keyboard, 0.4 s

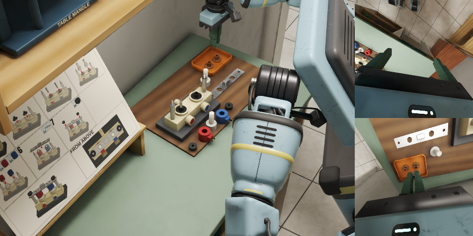R 112 987 1321, 0 100 0, -63 0 -78, 7. L 169 809 670, 0 100 0, -26 0 -97, 110. Base. Camera 1110, 0 71 70, 100 1 0

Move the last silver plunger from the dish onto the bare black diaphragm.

R> a25 r45 s77
